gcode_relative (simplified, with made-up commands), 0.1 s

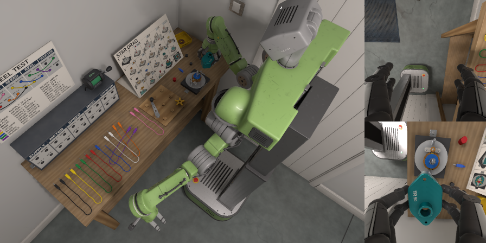R 448 -292 155, 1 0 -100, 99 11 1, 59, tips 18 -38 146, 18 38 146, -18 39 146, -18 -38 146. L 151 567 152, 1 0 -100, 100 0 1, 126, tips 18 74 147, 18 -74 147, -18 -74 147, -18 74 147. Base. Camera -26 639 1309, 26 -39 -88, -79 -62 4

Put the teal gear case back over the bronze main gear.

T1 G91 G1 X3.2 Y19.9 Z6.0 A0.1 B0.0 C-1.2 S44.6
T2 G91 G1 X0.0 Y0.4 Z-0.2
